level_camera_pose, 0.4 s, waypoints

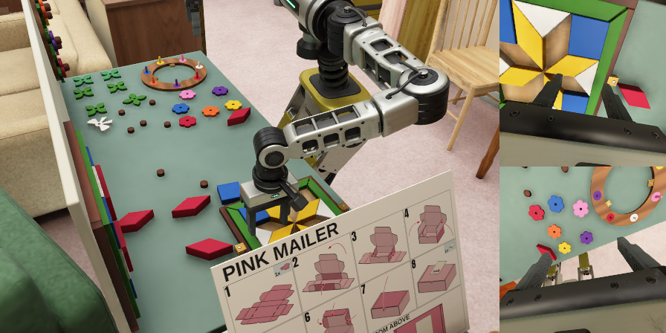R -172 480 1230, 0 100 0, -26 0 97, 110. L 42 663 580, 0 100 0, -91 0 -41, 66. Base. Camera 731, 0 65 76, 100 0 0
R457620558500600500474500597110 L511666395500600500409500459066 B500500500

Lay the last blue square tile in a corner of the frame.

L490667429500600500404500471066
